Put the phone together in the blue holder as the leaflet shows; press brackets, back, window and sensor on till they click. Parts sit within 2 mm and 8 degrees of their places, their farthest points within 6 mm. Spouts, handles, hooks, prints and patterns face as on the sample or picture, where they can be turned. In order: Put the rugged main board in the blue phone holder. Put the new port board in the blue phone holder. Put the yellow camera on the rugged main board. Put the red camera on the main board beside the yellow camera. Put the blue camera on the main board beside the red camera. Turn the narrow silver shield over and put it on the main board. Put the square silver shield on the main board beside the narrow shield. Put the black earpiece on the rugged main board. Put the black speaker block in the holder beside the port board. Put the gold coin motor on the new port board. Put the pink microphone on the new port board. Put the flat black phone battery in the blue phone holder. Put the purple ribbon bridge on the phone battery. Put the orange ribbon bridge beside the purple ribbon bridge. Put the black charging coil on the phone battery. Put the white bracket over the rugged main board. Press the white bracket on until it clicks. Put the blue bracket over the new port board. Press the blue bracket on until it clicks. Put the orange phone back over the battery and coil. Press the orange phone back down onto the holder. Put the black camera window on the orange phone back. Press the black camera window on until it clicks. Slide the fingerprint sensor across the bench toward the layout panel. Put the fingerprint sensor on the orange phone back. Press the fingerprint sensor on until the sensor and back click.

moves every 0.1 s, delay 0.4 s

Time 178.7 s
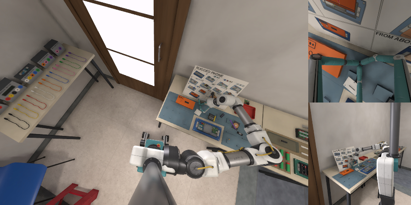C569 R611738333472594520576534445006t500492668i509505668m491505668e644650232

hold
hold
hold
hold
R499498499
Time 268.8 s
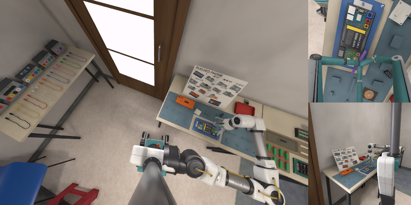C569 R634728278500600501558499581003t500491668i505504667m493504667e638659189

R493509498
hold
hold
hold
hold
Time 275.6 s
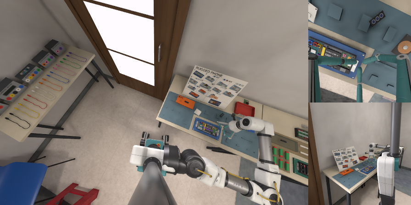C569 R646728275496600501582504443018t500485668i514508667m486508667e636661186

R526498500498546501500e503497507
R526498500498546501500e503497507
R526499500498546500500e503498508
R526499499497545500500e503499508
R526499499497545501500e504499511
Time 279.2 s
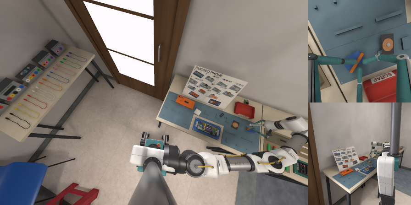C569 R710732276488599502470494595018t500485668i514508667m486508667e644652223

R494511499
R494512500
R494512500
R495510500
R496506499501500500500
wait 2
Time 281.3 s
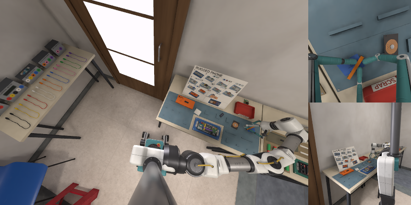C569 R709738276488599503470494595018t500485668i514508667m486508667e644653221

Rt500505500i496497500m504497500
Rt500505500m504497500
Rt500506499i496497500m500500499
Rt500506499i496498500m500499499
Ri496498501
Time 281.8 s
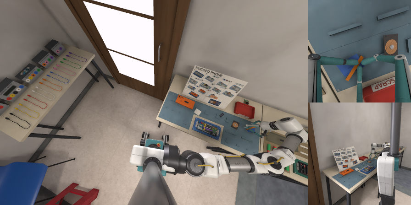C569 R709738276488599503470494595009t500490668i510506667m490506668e644653221

Rt500502498i499499499m504496498
hold
hold
hold
hold
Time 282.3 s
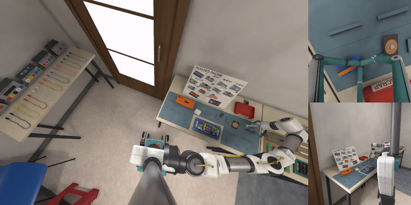C569 R709738276488599503470494595003t500494669i505503668m489508669e644653221

hold
hold
hold
hold
hold
Rt500501499i501501500m502497498
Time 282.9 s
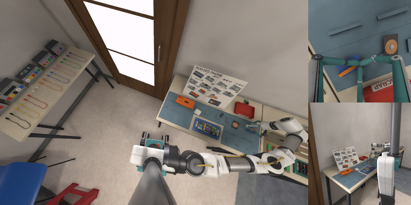C569 R709738276488599503470494595003t500493668i505503667m490507669e644653221

Rt500496499i505503500m499499498
Rt500492500i508504501m497500499
Rt500492500i507504501m496502500
hold
Ri501501500m499501500
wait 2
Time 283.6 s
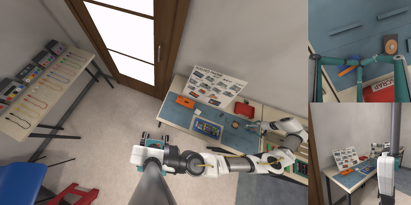C569 R709738276488599503470494595011t500489668i510506667m489506667e644653221

hold
R498493499
R499488498
R499484498
R499484498
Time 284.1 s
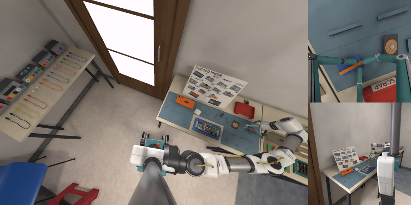C569 R709738276488599503470494595019t500484668i513508668m487508668e644653221

R498488498
R498492499
hold
hold
hold
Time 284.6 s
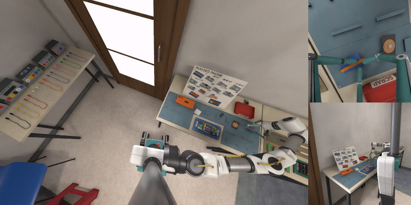C569 R709735276488599503470494595019t500484668i513508668m487508668e644653221

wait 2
R498497499500495500500
R499497498501490500500
R500497498502479500500
R501497497504470499500
R502497497505462498500
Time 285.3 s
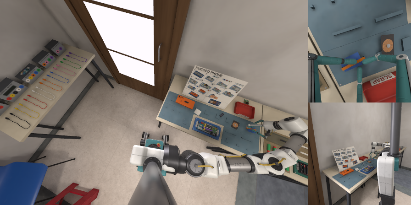C569 R709733276488599503470494595019t500484668i513508668m487508668e644652221

R503498497505458498500
R503498496505456498500
R503498497505455498500
R503498497505454498500
R504497496505454498500
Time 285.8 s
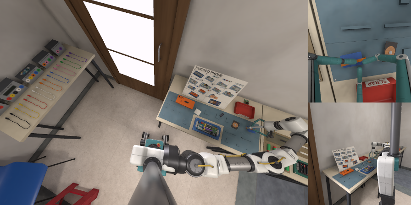C569 R710733276488599503444491582019t500484668i513508668m487508668e644652223

R503498496505454498500
R503498496505455498500
R503498496505455498500
R503497497505455499500
R503497497505454499500
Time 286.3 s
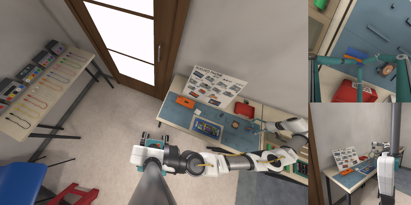C569 R713733275489599502406489533019t500484668i513508668m487508668e644653225

R503498497504454498500
R503498496504454498500
R502497496505455498500
R502497497505455499500
R502497496505455499500
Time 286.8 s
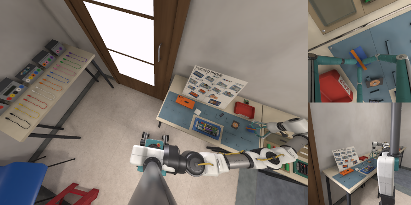C569 R716733274489599502405490471019t500484668i513508668m487508668e644653228

R502498496504458499500
R501498497503462498500
R499498497503471498500
R498497497502479499500
hold
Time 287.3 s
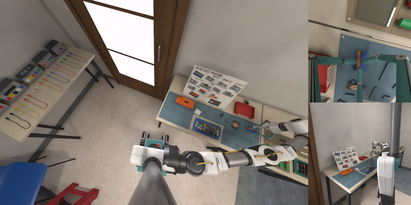C569 R718733273490599502440496420019t500484668i513508668m487508668e644654232

hold
hold
hold
hold
hold
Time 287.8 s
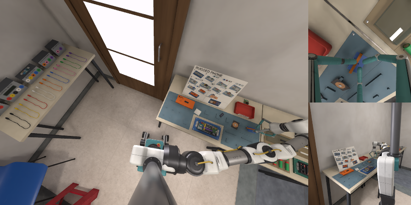C569 R720733272490600502475500403019t500484668i513508668m487508668e643654235

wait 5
R494498498
hold
hold
R494497498
hold
hold
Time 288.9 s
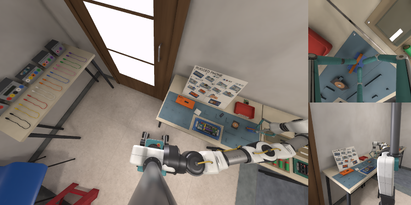C569 R720733272490600502477499403019t500484668i513508668m487508668e643654235

hold
R494502499
R493507499500500499500
R492511499
R492512499
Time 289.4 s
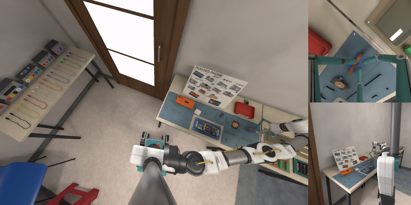C569 R720733272490600502477499403019t500484668i513508668m487508668e643654234

R493511499
R494509499
R495505499
hold
hold
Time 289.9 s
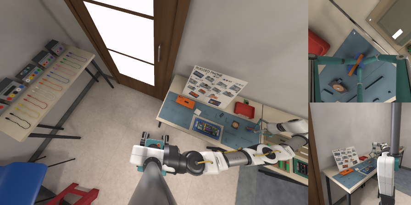C569 R719737273491600502477499403019t500484668i513508668m487508668e644655232

hold
R495498499500501500500t500503500i497498500m502498500
Rt500505500i495497500m504497500
Rt500505500m504497500
Rt500505500i495497500m505498500
Rt500500499i496497500m505498500
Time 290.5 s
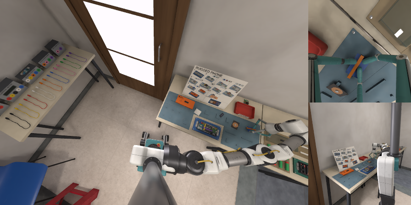C569 R719739273491600502477500403018t500484668i513508668m487508668e644656231

R496498498i496497499m505497499
Rt500500499i495496499m505496499
Rt500501500i499499499m501499499
Rt500502499i498499498m502499498
hold
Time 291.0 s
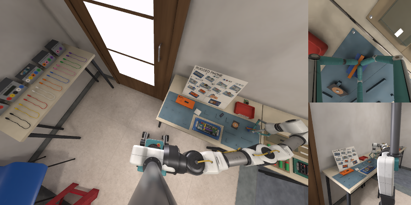C569 R719739273491600502476500403006t500488668i506505668m493505668e644656231

Ri498499499
Rt500502500
hold
hold
hold
R496497499
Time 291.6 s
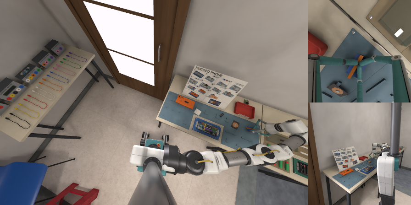C569 R719739273491600502476500403003t500489667i505503667m494504667e644656231

R496496499
R496494499
R496491498
R496488498
R495483498
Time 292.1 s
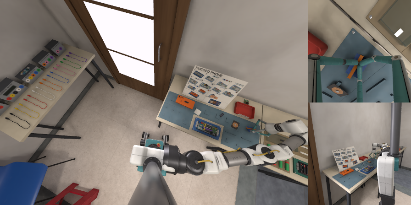C569 R719739273491600502476500403003t500489667i505503667m494504667e644656232

R492479499
R481476499500501499500
R470474499500502499500
R454478499500503498500
R440485500500503499500
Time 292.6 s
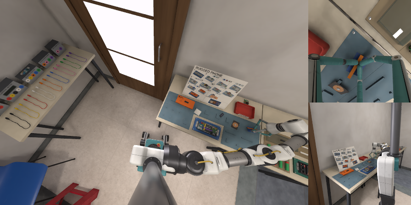C569 R719736273491600502476500403003t500489668i505503667m494504667e644655231

R428493501499504499500
R420496501499504499500
R416498501499504499500
R414499501500504499500
R413500501500504499500
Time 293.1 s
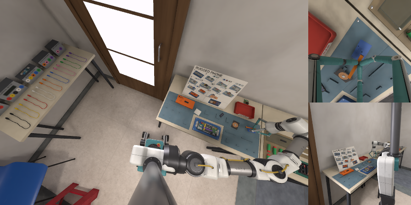C569 R707728273493600502473500404003t500489668i505503667m494504667e643652212

R413500502500504499500
R413500502500504500500e492500479
R414500502500505500500e494501485
R415499502500505500500e496502490
R416499502499504499500e499500496
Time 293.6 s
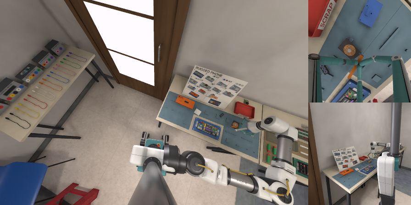C569 R676728274497600501468500405003t500489668i505503667m494504667e639651192

R422500501499504499500e501500501
R433502501e503500507
R450504500500503500500e502500505
R469509499
R484511499
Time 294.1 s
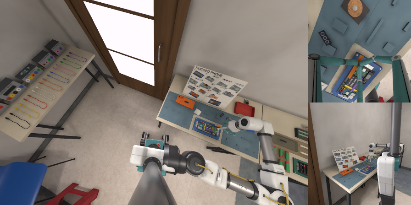C569 R642728276500600501462501407004t500489668i505503667m494504667e636651186

hold
hold
hold
R499500499
hold
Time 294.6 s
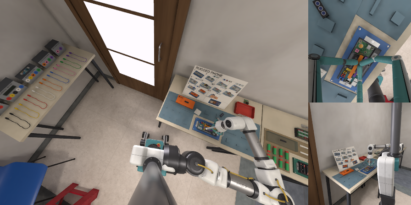C569 R624731276501600500459501409004t500489668i505503667m494504667e638650188

hold
hold
hold
hold
R499499500
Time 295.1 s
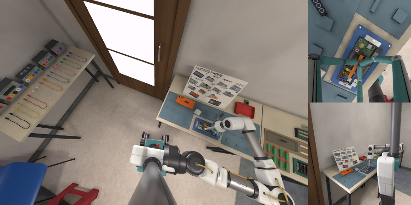C569 R623732276500600501459501409004t500488668i505503667m494504667e638650188

R501499500
hold
R501499500
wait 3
R498501500500501501500
R497504501
R497506501500502502500
